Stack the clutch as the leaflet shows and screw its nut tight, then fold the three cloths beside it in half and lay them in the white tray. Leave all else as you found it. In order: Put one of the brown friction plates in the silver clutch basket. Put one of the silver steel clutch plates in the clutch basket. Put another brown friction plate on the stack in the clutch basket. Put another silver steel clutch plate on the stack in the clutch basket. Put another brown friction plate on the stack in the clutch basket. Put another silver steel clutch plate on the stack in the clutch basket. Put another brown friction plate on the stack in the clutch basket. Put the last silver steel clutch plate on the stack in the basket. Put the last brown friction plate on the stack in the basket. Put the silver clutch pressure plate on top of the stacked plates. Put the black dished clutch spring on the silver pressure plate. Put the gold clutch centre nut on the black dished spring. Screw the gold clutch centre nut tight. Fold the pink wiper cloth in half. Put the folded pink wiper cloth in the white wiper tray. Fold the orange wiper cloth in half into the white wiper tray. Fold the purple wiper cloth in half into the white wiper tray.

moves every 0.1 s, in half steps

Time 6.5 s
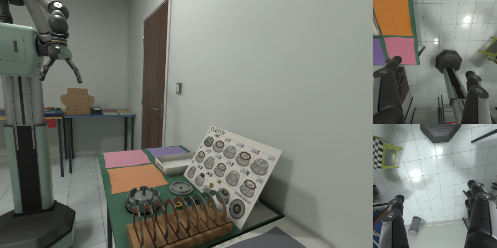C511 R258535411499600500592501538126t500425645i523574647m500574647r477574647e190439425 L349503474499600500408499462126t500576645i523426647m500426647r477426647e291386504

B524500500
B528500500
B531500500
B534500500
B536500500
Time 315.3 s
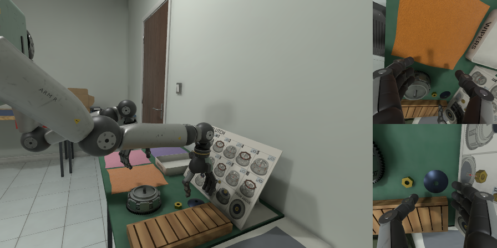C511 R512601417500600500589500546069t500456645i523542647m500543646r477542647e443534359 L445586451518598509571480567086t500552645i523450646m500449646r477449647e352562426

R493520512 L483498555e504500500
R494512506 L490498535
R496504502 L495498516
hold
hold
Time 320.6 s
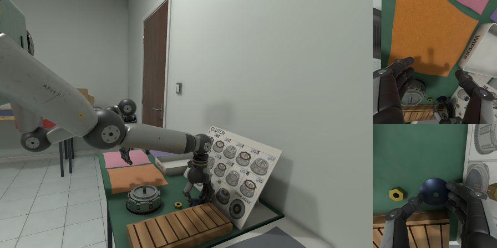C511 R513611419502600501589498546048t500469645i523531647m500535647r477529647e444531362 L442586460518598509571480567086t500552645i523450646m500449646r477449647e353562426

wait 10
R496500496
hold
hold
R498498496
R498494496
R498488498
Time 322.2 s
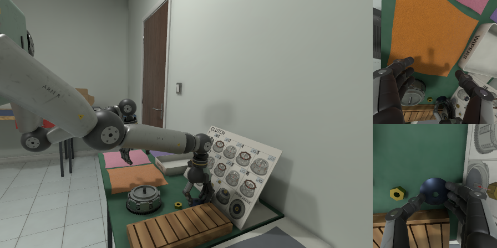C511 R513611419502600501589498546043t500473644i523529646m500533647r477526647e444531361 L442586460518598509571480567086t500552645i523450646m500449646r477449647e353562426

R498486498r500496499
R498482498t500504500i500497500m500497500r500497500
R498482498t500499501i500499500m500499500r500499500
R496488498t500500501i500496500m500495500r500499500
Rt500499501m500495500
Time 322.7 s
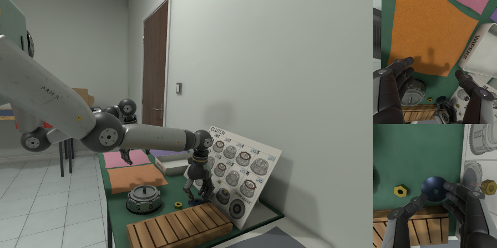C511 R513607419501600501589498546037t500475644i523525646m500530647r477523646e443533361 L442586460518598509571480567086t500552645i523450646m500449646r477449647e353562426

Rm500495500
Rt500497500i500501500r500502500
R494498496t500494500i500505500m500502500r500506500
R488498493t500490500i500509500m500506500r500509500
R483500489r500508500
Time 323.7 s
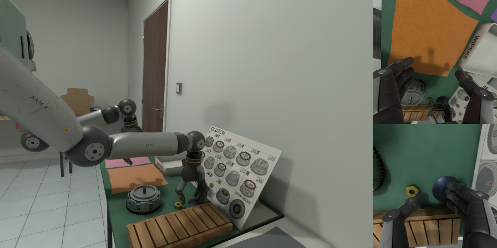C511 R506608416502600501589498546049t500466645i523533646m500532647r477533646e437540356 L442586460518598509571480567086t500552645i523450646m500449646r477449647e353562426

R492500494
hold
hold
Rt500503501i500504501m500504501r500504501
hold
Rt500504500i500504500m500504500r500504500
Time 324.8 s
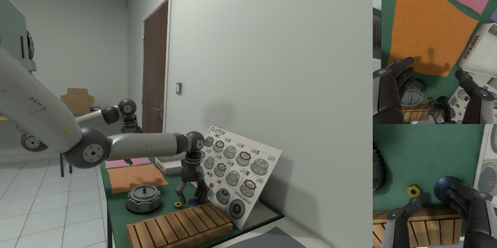C511 R505608415501600501589498546050t500473645i523541647m500541647r477541647e436541356 L442586460518598509571480567086t500552645i523450646m500449646r477449647e353562426

Rt500504500i500504500m500504500r500504500
Rt500504500i500504500m500504500r500504500
Rt500504500i500504500m500504500r500504500
Rt500504500i500504500m500504500r500504500
Rt500505499i500504500m500504500r500504500
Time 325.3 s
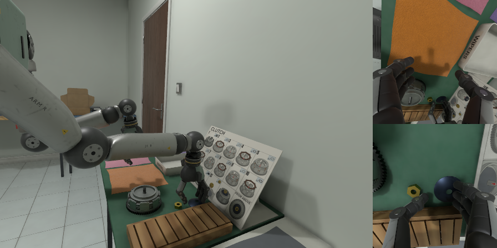C511 R505608415501600501589498546050t500478645i523546647m500546647r477546647e436541356 L442586460518598509571480567086t500552645i523450646m500449646r477449647e353562426

Rt500505499i500504500m500504500r500504500
Rt500505499i500504500m500504500r500504500
Rt500504500i500504500m500504500r500504500
Rt500504500i500504500m500504500r500504500
Rt500504500i500504500m500504500r500504500
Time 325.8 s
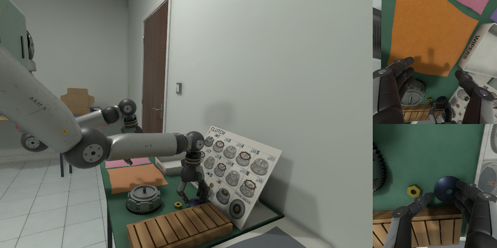C511 R505608415501600501589498546050t500484644i523552647m500552648r477552647e436541356 L442586460518598509571480567086t500552645i523450646m500449646r477449647e353562426

Rt500505499i500504500r500504500
Rt500505499i500504500m500503500r500504500
Rt500505499i500504500r500504500
Rt500505498i500504499m500502500r500504499
Rt500505498i500504499m500502500r500504499
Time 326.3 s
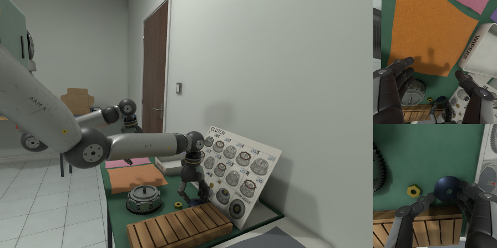C511 R505608415501600501589498546047t500491643i523557647m500555648r477557647e436541356 L442586460518598509571480567086t500552645i523450646m500449646r477449647e353562426

Rt500505498m500502500r500504499
Rt500504499i500502500m500502500r500502500
Rt500504499m500502500
Rt500504499i500501500r500501500
Rt500504499i500501500m500502500r500501500
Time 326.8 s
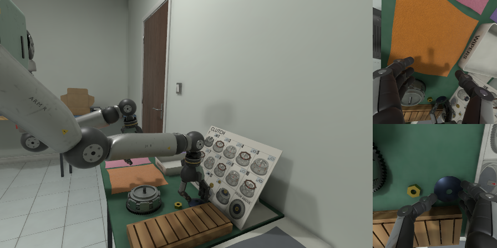C511 R505608415501600501589498546043t500496641i523560646m500557648r477560647e436541356 L442586460518598509571480567086t500552645i523450646m500449646r477449647e353562426

Rt500504499i500501500
Rr500501500
Ri500501500m500502500r500501500
Ri500501500r500501500
Rr500501500
Ri500501500m500502500r500501500
Rt500501500i500501500r500501500
Ri500501500r500501500
Ri500501500m500502500r500501500
Ri500501500r500501500
Ri500501500r500501500
Ri500501500m500502500r500501500
Ri500501500
Ri500501500
Rt500500499m500502500
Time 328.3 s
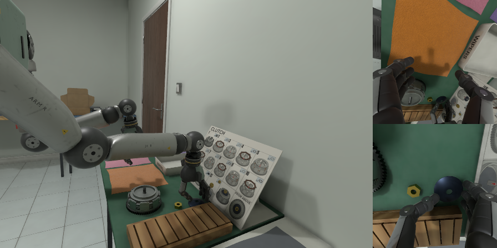C511 R505608415501600501589498546046t500500640i523564647m500564648r477564647e436541356 L442586460518598509571480567086t500552645i523450646m500449646r477449647e353562426

R496502498500500498500m500502500
R496508498502500496500m500502500
R494510496502500494500m500503500
R494508496502500494500
R498504498m500503499
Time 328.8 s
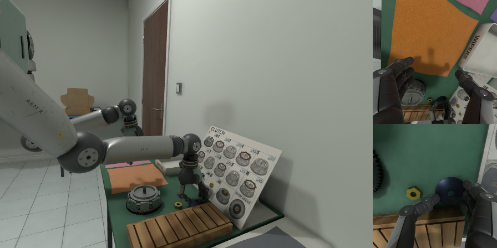C511 R505611415505600502588494546050t500500639i523564647m500568648r477564647e434543354 L442586460518598509571480567086t500552645i523450646m500449646r477449647e353562426

R498502498m500503499
Rm500503499
Rm500502500
hold
Rm500501500
Rm500501500
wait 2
R496500498
R494502498502500498500
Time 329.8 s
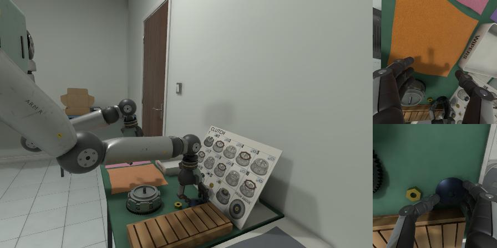C511 R504611415505600502588494546054t500501639i523564647m500573647r477564647e434543354 L442586460518598509571480567086t500552645i523450646m500449646r477449647e353562426

R496504498
hold
R500500498
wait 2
R498498498
hold
R498500498
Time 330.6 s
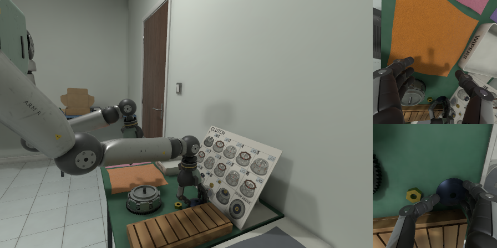C511 R504612415506600503588493546054t500501639i523564647m500573647r477564647e433544353 L442586460518598509571480567086t500552645i523450646m500449646r477449647e353562426

R500502498
hold
R498502498
R498504498r500501500
hold
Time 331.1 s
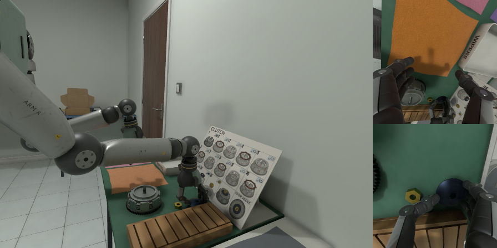C511 R504613415507600503588493546055t500500639i523564647m500573647r477564647e433544353 L442586460518598509571480567086t500552645i523450646m500449646r477449647e353562426

Ri500501500
R498502498m500500499
Rm500501499
Rt500501500
Rt500501501i500499501m500500501r500499500
hold
Ri500496501m500499501r500496501
Ri500493501r500493501
Rt500500499
Rt500500498i500495501r500495501
Ri500497501r500497501
Rt500502497r500498501
Rt500503497
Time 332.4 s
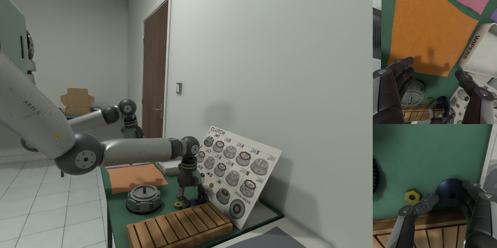C511 R504613415507600504588492546056t500500639i523562647m500573647r477562647e433544353 L442586460518598509571480567086t500552645i523450646m500449646r477449647e353562426

hold
hold
hold
Rt500499502
hold
hold
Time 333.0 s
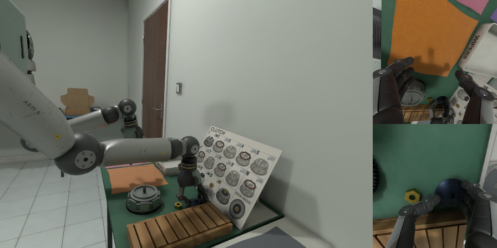C511 R504613415507600504588492546054t500502638i523561648m500573647r477561647e433544353 L442586460518598509571480567086t500552645i523450646m500449646r477449647e353562426

Rt500500502i500499500
hold
Rt500501501
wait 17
R498498496498496502500t500474507i500498499m500497500r500498499
R498490496498490502500i500495499m500493500r500495499
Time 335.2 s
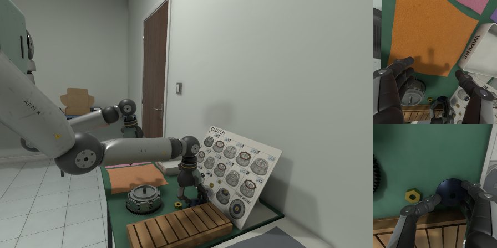C511 R504612415506600503588493547054t500501639i523562647m500572647r477562647e434544353 L442586460518598509571480567086t500552645i523450646m500449646r477449647e353562426

R498482498500482502500i500492500m500491500r500492500
R498476498500476502500i500490500m500490499r500490500
R498478498498470502500i500489500m500490500r500489500
R500486498498466502500i500488500m500489500r500488500
R500492500500464502500i500489500m500489500r500488500
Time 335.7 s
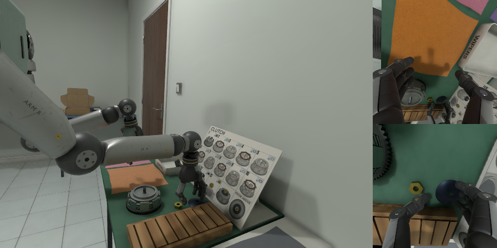C511 R504608415504600503574495567061t500478645i523548647m500557647r477548647e435544353 L442586460518598509571480567086t500552645i523450646m500449646r477449647e353562426

R500492502500464502500i500488500m500489500r500488500
R500492502498464502500i500488500m500489500r500488500
R500494500496464502500i500488500m500489500r500488500
R500496500498464502500i500488500m500488500r500488500
R500494502498464502500i500488500m500488500r500488500
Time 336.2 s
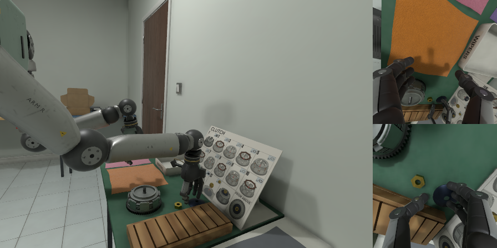C511 R505607416501600502546498589045t500478645i523531647m500541647r477531647e437542354 L442586460518598509571480567086t500552645i523450646m500449646r477449647e353562426

R498496502498464500500i500490500m500488500r500493500
R500496502498464500500i500495500m500488500r500495500
R500496502498464500500i500496500m500488500r500496500
R500496502498464500500t500502500i500499500m500500499r500499500
R500496502496464502500t500506498i500496499m500500499r500497499
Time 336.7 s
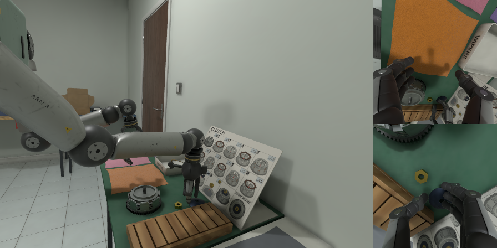C511 R505606417500600499513500599030t500478645i523521647m500525647r477522647e440539355 L442586460518598509571480567086t500552645i523450646m500449646r477449647e353562426

R500496502498464500500t500500499i500499500m500497500r500499500
R500498504498464500500t500499500m500496500
R500498502498464500500m500496500
R500496504498464498500m500501500
R498500502498464498500m500497500
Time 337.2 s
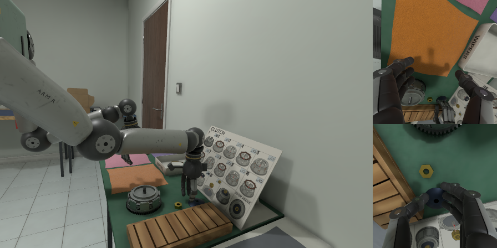C511 R506606418501600497478504597027t500479645i523520647m500524646r477521647e444536356 L442586460518598509571480567086t500552645i523450646m500449646r477449647e353562426

R500498502498464498500
R500500502498464498500
R500500504498464498500
R498500502498462498500
R500500502498462498500
